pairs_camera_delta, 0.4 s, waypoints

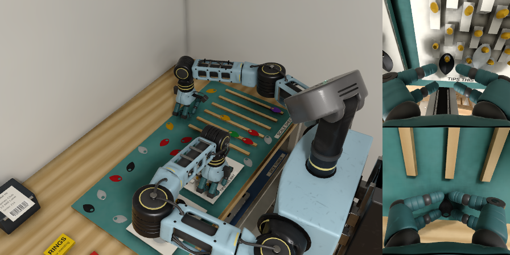R -13 -48 1529, 5 73 68, -51 60 -61, 6, tips 19 -11 109, 19 12 109, -19 16 110, -19 -17 110. L 76 195 1238, 5 74 67, 54 -59 61, 27, tips 19 22 109, 19 -21 109, -19 -21 109, -19 21 109. Base. Camera 1023, -2 -72 -69

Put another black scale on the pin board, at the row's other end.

R: position x=+0 y=+1 z=+2 rotation rx=-0.1 ry=+0.4 rz=+0.3 grip=-6 thumb thumb_x=+0 thumb_y=+6 thumb_z=+0 index index_x=+0 index_y=-6 index_z=+0 middle middle_x=+0 middle_y=-1 middle_z=+0 ring ring_x=+0 ring_y=+0 ring_z=+0 | L: position x=-65 y=-5 z=-35 rotation rx=-2.7 ry=-1.7 rz=-8.3 grip=+1 thumb thumb_x=+0 thumb_y=+0 thumb_z=+0 index index_x=+0 index_y=+0 index_z=+0 middle middle_x=+0 middle_y=-1 middle_z=+0 ring ring_x=+0 ring_y=+1 ring_z=+0 | base forward=+0 left=+0 turn_left=+0.0
